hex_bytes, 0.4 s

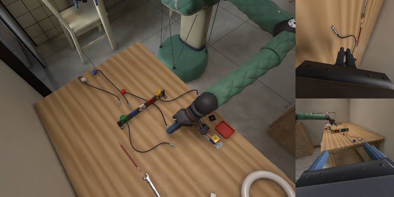R -457 694 1116, 35 16 -92, -91 -18 -38, 110. L 22 819 303, -69 67 -27, -63 -74 -23, 8. Camera 1642, -9 86 50, 100 10 0

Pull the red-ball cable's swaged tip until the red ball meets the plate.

8008017FF800800800000C297D98086C982B910FFB
